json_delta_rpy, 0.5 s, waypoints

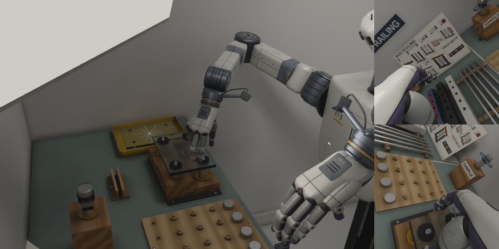R 457 -213 946, 0 0 -100, 72 70 0, 81, tips 15 -1 125, 24 93 126, 7 97 125, -10 40 66, -21 39 60. L 460 305 1135, 0 0 -100, -100 0 0, 96, tips 15 12 123, 21 -106 124, 4 -106 125, -13 -107 122, -28 -104 102. Base. Camera 798 692 1596, -26 -83 -50, -96 30 0

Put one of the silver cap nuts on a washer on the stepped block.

{"right": {"position": {"x": -29.0, "y": 88.8, "z": -21.4}, "rotation": {"roll": -0.2, "pitch": 0.0, "yaw": -23.5}, "grip": 0.56, "thumb": {"thumb_x": -0.1, "thumb_y": 12.8, "thumb_z": -0.2}, "index": {"index_x": 0.0, "index_y": -13.2, "index_z": -0.7}, "middle": {"middle_x": 0.0, "middle_y": -15.4, "middle_z": 0.0}, "ring": {"ring_x": -0.1, "ring_y": 0.2, "ring_z": -0.1}, "little": {"little_x": 0.2, "little_y": -0.1, "little_z": 0.0}}, "left": {"position": {"x": 0.0, "y": 0.4, "z": -0.2}}, "base": {"forward": 0.0, "left": 0.1, "turn_left": 0.0}}
